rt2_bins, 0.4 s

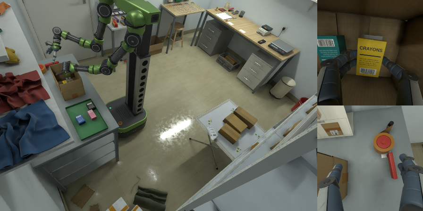R 571 -410 191, 57 0 -82, 0 -100 0, 126, tips 0 -75 145, 12 74 146, -12 74 147. L 525 -186 49, 7 0 -100, 0 -100 0, 50, tips 0 33 145, 12 -34 146, -12 -35 147. Base. Camera 698 1181 1333, -47 -43 -77, -80 58 16

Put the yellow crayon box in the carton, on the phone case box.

0 128 128 128 128 128 128 0 128 128 128 128 128 128 128 128 128 128 128 128 128 128 128 183 128 130 129 128 126 128 128 127 128 128 128 128
